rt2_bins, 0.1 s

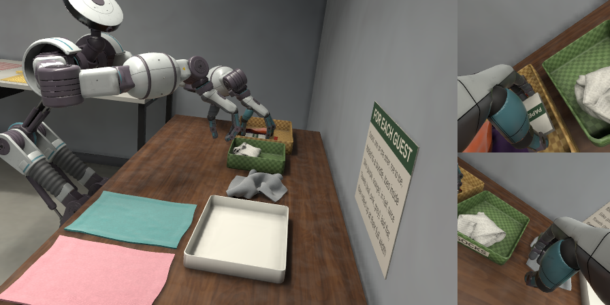R 786 -261 946, 0 0 -100, 100 4 0, 26, tips 21 35 153, 30 81 154, 6 81 155. L 879 76 863, 0 0 -100, -100 -4 0, 84, tips 21 -6 153, 30 -111 155, 5 -111 154. Base. Camera 1027 -1728 1402, -13 93 -33, 98 17 9

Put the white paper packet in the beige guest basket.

0 128 128 128 128 128 128 199 128 128 128 128 128 128 128 128 128 128 128 125 128 128 128 106 128 128 128 128 128 128 128 128 128 128 128 128
